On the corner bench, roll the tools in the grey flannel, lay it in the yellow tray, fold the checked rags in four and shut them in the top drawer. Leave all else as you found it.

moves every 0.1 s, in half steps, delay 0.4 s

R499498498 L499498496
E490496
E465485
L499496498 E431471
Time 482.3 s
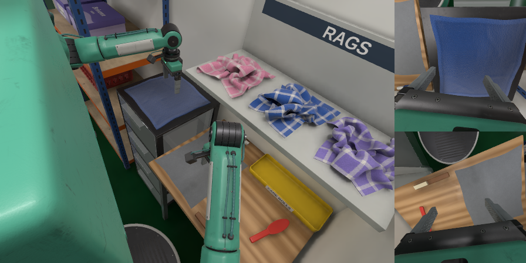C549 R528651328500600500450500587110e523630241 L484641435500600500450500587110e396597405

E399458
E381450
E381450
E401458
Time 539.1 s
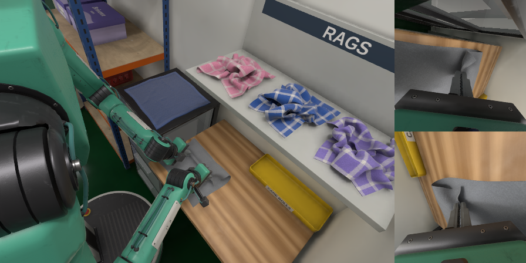C549 R531689348553571547447571454014e462650239 L509688377553571546554430547012e411647414

R482476483493500508504 L480476486494500506504
R475468475490500510500 L470468481491502511500
R471470470488500514503 L464470478488500514504
R473482471486500517500 L463482479486500517500
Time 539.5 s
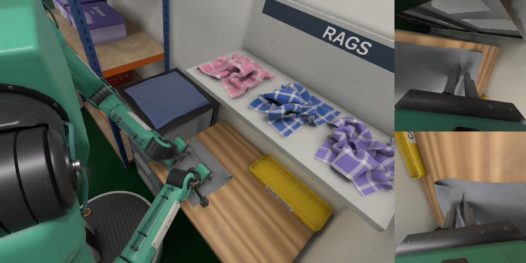C549 R531689348554570546447571454018e462650239 L509688377553571546554430547019e411647414

R479496472485500519500 L466494483485500519500
R483502474482500520500 L468502487485500519500
R481504473482500520503 L467504488484500521503
R481504473484500521500 L466504488482500520500e495500502
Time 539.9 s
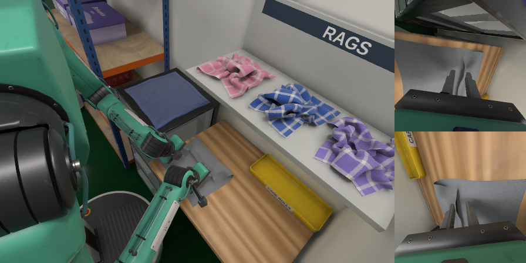C549 R526684344549577542442564450024e463648236 L504683374548577541558436550024e409648414

R479504472485500519500 L466504488483500518500
R479504472483500518500 L468504487485500519500
R481504473482500520503 L467504486484500521503
R481504473482500520500e511504513 L467502486482498520500
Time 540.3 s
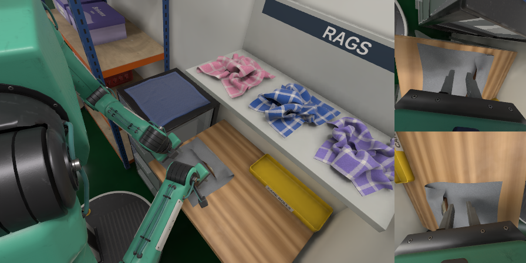C549 R522684338537587532434549443027e467648235 L497683370537587532566451557027e407648413

R479502472484500521500e507504513 L466502488482498520500
R479502472484500521500 L466502488485500519500
R481502473483500518500 L467502486485500519500
R484502479485500514500 L474502490487500515500
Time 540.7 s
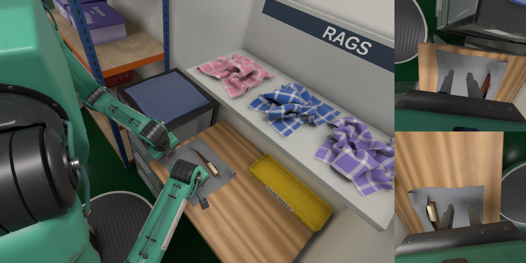C549 R519685332524595521428532438030e470648236 L490684368524595521572468562030e405649412

R487500486490500510503 L480500491490500510503
R493500492494500506500 L489500496494500506500
hold
hold
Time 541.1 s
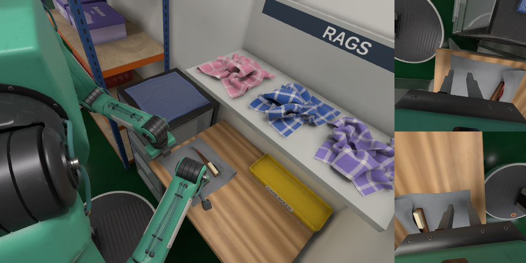C549 R515686326511599510425514435030e471648238 L484685365511599509575486565030e403650411

R498498499
hold
L497498501
hold
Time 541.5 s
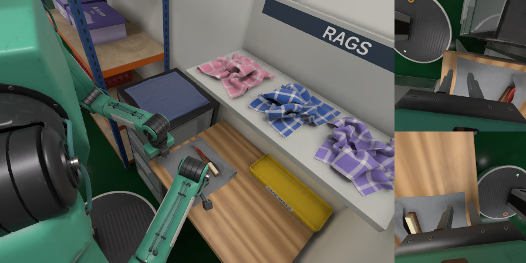C549 R513686324506600505425507435033e472648239 L481685364505600504575493565033e402650410

hold
hold
hold
hold
